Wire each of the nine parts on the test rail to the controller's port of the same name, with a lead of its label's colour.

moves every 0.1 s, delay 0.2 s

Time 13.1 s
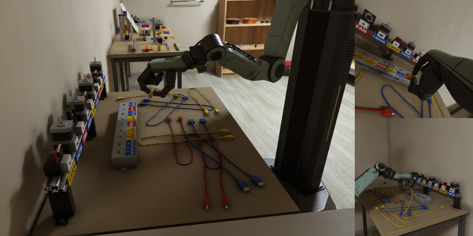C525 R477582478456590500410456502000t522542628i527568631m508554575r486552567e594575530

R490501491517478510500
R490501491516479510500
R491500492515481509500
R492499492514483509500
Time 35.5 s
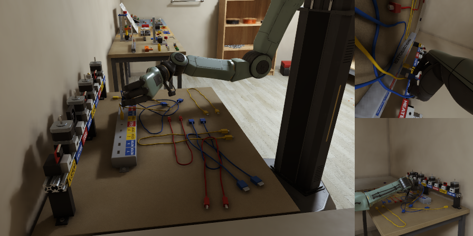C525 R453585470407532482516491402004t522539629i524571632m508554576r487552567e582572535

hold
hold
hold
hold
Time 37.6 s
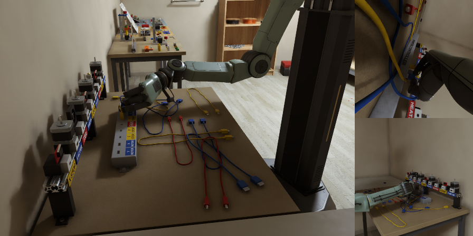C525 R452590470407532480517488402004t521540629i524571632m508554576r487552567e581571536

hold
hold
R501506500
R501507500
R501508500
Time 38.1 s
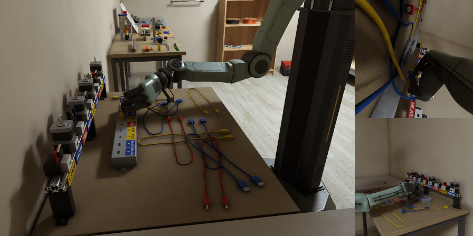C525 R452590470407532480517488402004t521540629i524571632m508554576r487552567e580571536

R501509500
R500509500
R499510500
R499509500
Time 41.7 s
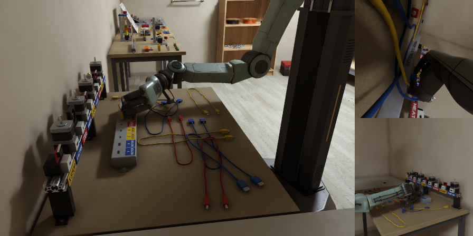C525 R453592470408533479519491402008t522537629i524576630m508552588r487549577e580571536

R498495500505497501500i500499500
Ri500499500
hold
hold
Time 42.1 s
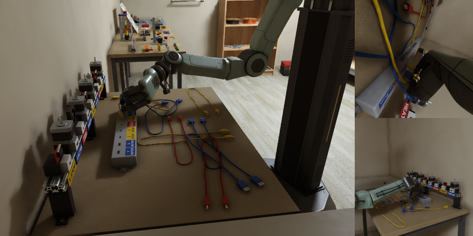C525 R452587470409533476526504404010t522536629i523577630m508552590r487548580e577570535

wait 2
R501501499
Rt500501500i500498500
Rt500504500i501495500
hold
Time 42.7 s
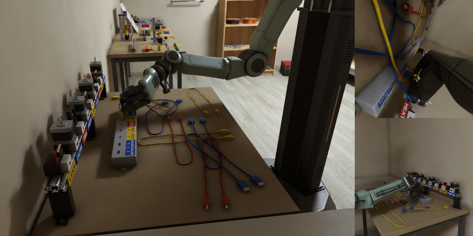C525 R452587470409533476526504404010t522536629i523577630m508552590r487548580e577570535

R500501500t500504500i501495500
Ri500495500
Ri500495500
Rt500503500i500495500
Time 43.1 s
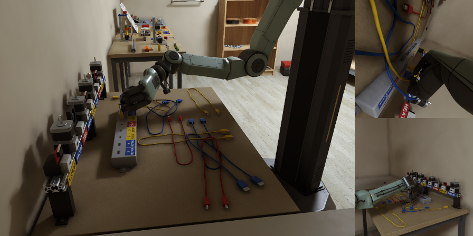C525 R452588469409533476526504404003t522539629i524572631m508552590r487548580e577570535

Rt500504500i501495500
Rt500505500i501495500
Rt500505499i500499500
R500500500t500506499
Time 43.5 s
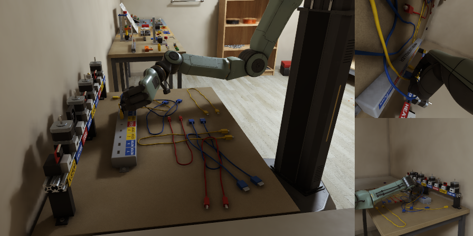C525 R452588469409533476526504404000t522542629i525565631m508552590r487548580e577570535

Rt501506499
Rt501506499
Rt501503499i500500499
Rt501505497i501495497m500500499r500500499
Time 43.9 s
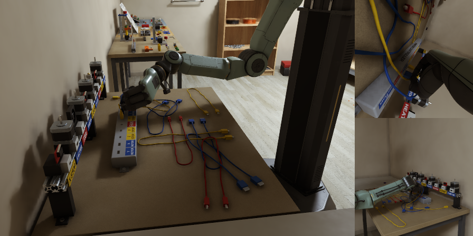C525 R452588470409533476526504404000t521546630i525565631m508552590r487548580e577570535

R500502500m500500498r500500498
R501503500m500500497
R501505500r500501498
R501506500
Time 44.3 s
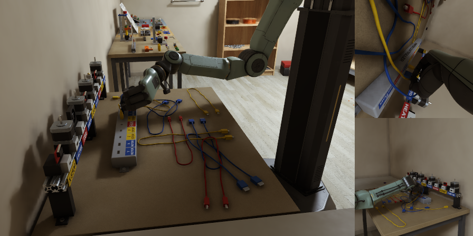C525 R452588469409533476526504404000t522547629i525565631m508552589r487548579e577570535

R501507501m500500499
R501508501
R501509501
R501511501
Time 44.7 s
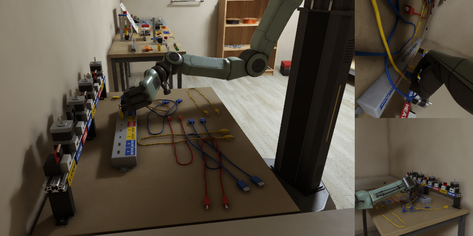C525 R453588470409533476526503404000t521547629i525565631m508552587r487549577e578570535

R500511500
R500511500
hold
R501512500
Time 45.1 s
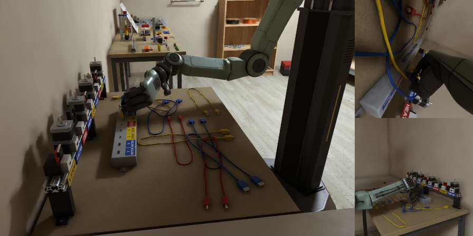C525 R453589470409533476526503404000t520547629i525565631m508552586r487549577e578570535

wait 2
R500506500t502503498i500497498
R500501500t502497499i500503499m500500501r500499501
R500499500t502490501i499509500m500500503r500499502
R501498500t502489500i499512500r500499503
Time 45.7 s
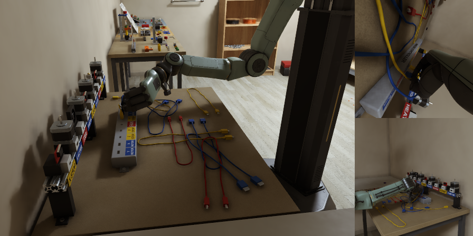C525 R453589470409533476526503404000t520547629i525565631m508552586r487549577e578570535

R503497501t501490500r500500502
R505496501t500493499i499504500
R509493502t500495500
R515489504
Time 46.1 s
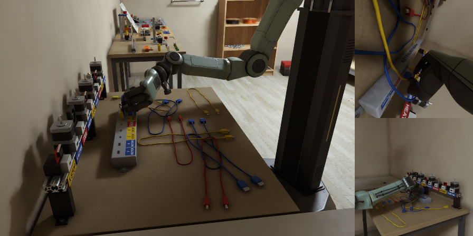C525 R454588470409534476526504404009t522537629i524576630m508552589r487548580e578570535

R520484505
R521480506t500500501
R516485504t500501500
R509492502
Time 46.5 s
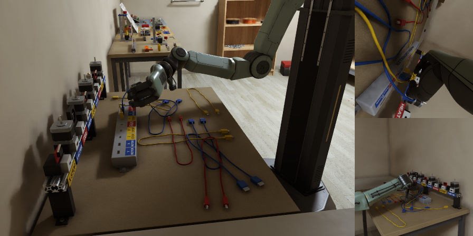C525 R460583471409534476526504404013t523533628i523577630m508552589r487548580e584573537

R504497501t500502500
R501498500
R500499500t500502500
hold
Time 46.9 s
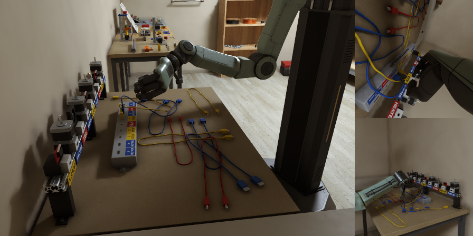C525 R465579473409534476527504404012t523534629i523577630m508552589r487548580e588574538

hold
R498503496500503499500i500499500
R497506491500506498500
R495509485501509498500t500504498i501495498m500500498r500500497
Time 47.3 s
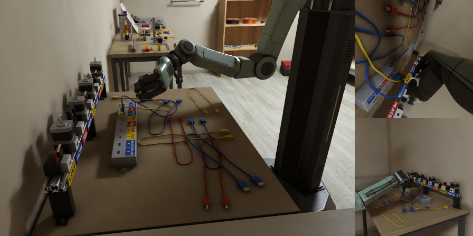C525 R465579473409534477526503403010t523536629i523577630m508552589r487548580e587574538

R492512480501512498500t499500500i500499500m499500500r500501500
R487514477500514498500t500504499i501496499m500500499r500500499
R483515477500513498500t500499501i500502501m500500502r500500502
R482511483500509498500
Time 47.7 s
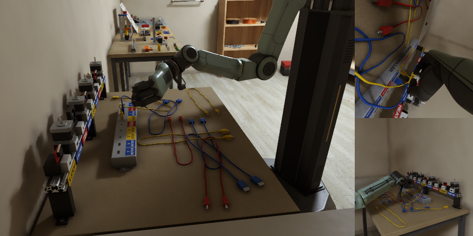C525 R461583466408537492511504401007t522537628i524574630m508552588r487549579e587573534

R484507491500505499500r500500501
R488504497
R493502499
hold
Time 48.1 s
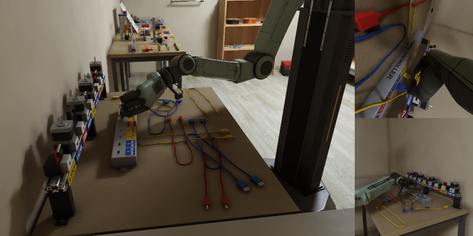C525 R454588460408539503499504400008t522537629i524576630m508552590r487548580e581571528

hold
R500500500
Rt500504500i500497500
Rt500505500i500495500
Rt500505500
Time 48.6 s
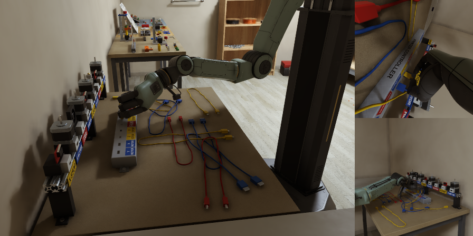C525 R453588460408539503499504400008t522537629i524576630m508552590r487548580e580570528

Ri501495500
Ri501495500
Rt500502500
Rt500503500i500495500
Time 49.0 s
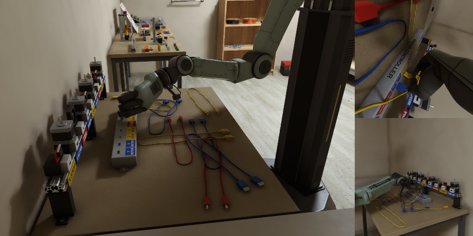C525 R453588460408539503499504400000t522542629i525570630m508552590r487548580e580570528

Rt500504500i500495500
Rt500504500i500495500
Rt500504500i501495500
Rt501504498i501496498m500500499r500500499
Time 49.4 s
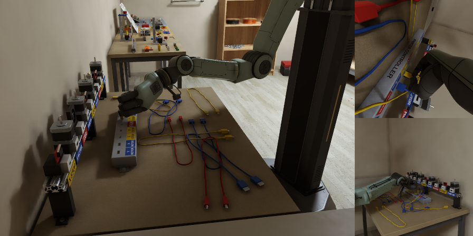C525 R453588460408539503499504400000t522545629i525564631m508552590r487548580e580570528

Rt501505497i501495497m500500498r500500498
R500501500m500500497r500500498
R500503500r500500498
R501504500
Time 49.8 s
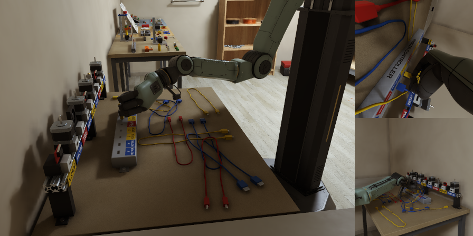C525 R453588460408539503499504400000t522546629i525563631m508553588r487549579e580570528

R502505500m500500499
R503507500r500500499
R503508501
R503508501
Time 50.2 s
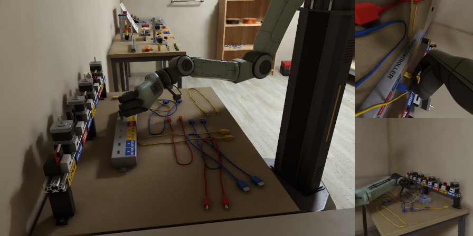C525 R453588460408538502499503400000t522546629i525563631m508553587r487549577e580570528

R502508500t502507497i501493496m500500499
R502510501r500500499
R502511501t502508497i502492496m500500498
Rt502508496i502491495
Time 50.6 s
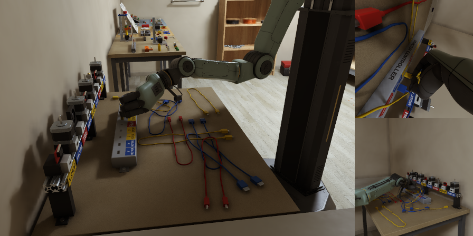C525 R454589460408538502499503400000t521546629i525564631m508553586r487549576e581570528

R502512500r500501499
Rt502509495
Ri502490494
Rt502510495i502489494m500500499r500500499
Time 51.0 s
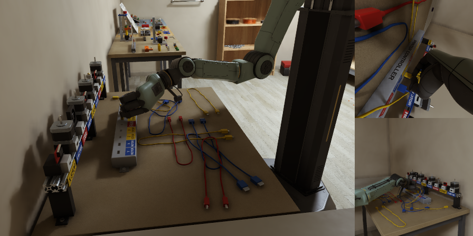C525 R454589460407538502499503400000t521547629i525564632m508553584r487549575e581570528

R501509500t502508495i501491494r500499500
R501504500t501502497i500498496m500500502r500499502
R500500500t501494499i499508498m500500505r500499505
R500498500t501492500i499511499m500499504r500500505
R502497500t501492501i498511501m500500503
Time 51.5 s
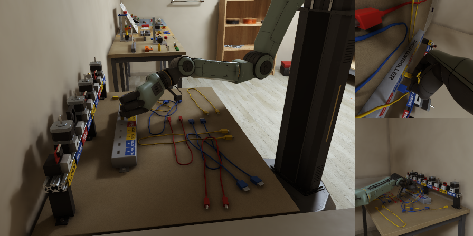C525 R454589460408539502499503400000t521546628i525564630m508552585r487548576e581570528

R504496500t500496501i499505501
R507494500i500501500
R513490499i500499500
R518486499
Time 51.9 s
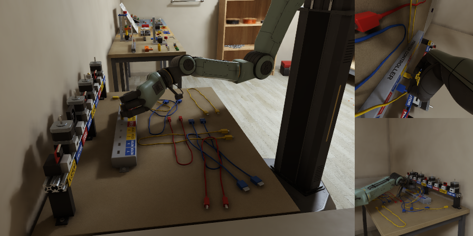C525 R455588460408539503499504400007t522538629i524576630m508552589r487549580e581571528

R521481499
R519481499
R513488500
R506494499
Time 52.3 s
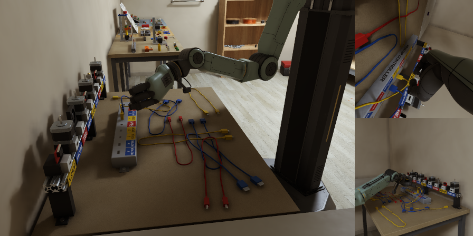C525 R463581460408539502499504400007t522538629i524575630m508552589r487549580e586572529

R502497499
hold
hold
hold
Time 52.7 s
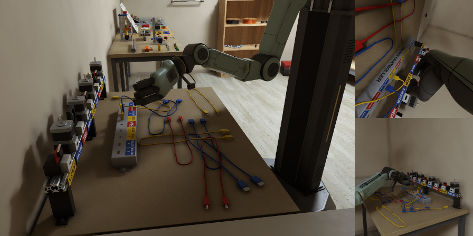C525 R466578460408539502499504400007t522538629i524575630m508552589r487549580e588573530

R503501495498502498500
R506502489495504495500
R511502481492507491500
R514502474489510489500
R516502471488511488500
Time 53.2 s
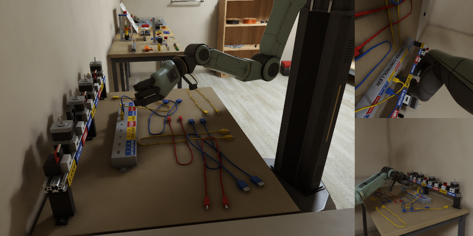C525 R467579457410542504496500400007t522538629i524575630m508552589r487549580e588573529

R517502470487512488500
R517503469487513487500
R517503468487513487500
R517503468486514487500
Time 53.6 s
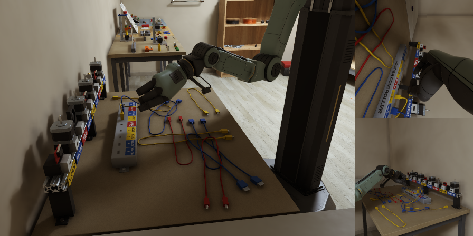C525 R474580446420559509478485404007t522538629i524575630m508552589r487549580e588572523

R518504467485515487500
R519505465485516486500
R520505463484517486500
R521505462483518485500
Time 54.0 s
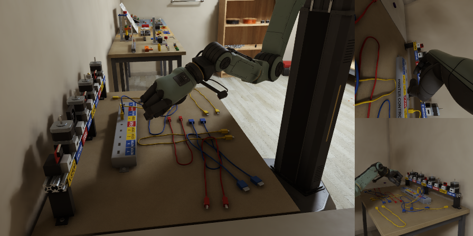C525 R483583431436576511454473415007t522538629i524575630m508552589r487549580e587569514

R522506461482518485500
R522506461482518485500
R522507462483519484500
R522507463484519484500
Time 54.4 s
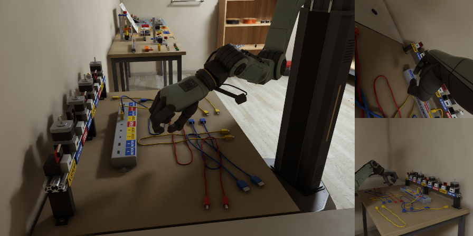C525 R493586414457590504427468439007t522538629i524575630m508552589r487549580e585563502

R522509463484519485500
R522512462483519485500
R522514463483518485500
R520515466484516486500
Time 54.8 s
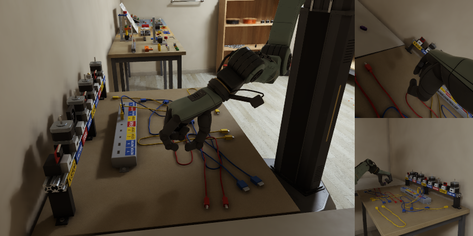C525 R504590397479597490407477471007t522538629i524575630m508552589r487549580e585555490

R517514472486514488500
R514511479489511491500
R509508487493507494500
R505504493496503497500
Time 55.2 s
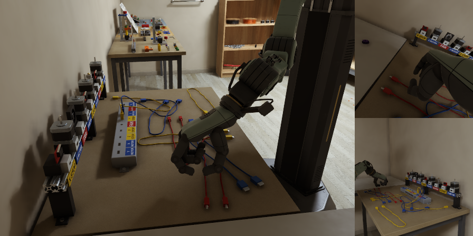C525 R514596381494596471400494499007t522538629i524575630m508552589r487549580e584548480

R503502497498501499500
R501500499
hold
hold
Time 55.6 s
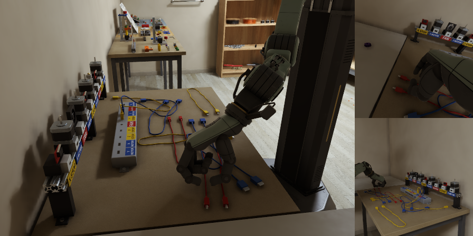C525 R517599377497593464400500507007t522538629i524575630m508552589r487549580e585546478

hold
R500502494
R499504488500499499500
R499504485500498499500
R499505487500498500500
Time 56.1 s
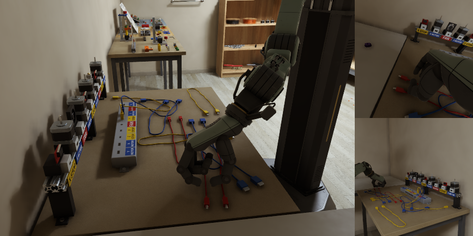C525 R517599376497593464400500507007t522538629i524575630m508552589r487549580e584544477

R499507491
R498509496
R496507499
R492503501
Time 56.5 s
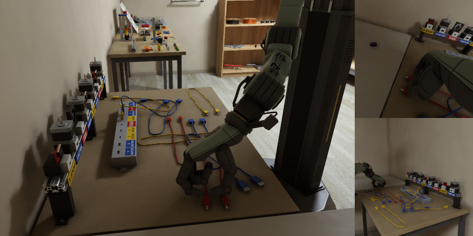C525 R516602370499593464400500504007t522538629i524575630m508552589r487549580e582538471

R491501501
R491500501
R491499500
R492500501
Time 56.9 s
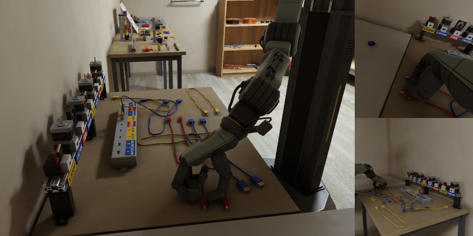C525 R513604370499593464400500504007t522538629i524575630m508552589r487549580e580535470

R496502503
R500502504t500501500i500499500
R502503503t500504500i500495500
R502503502t500504500
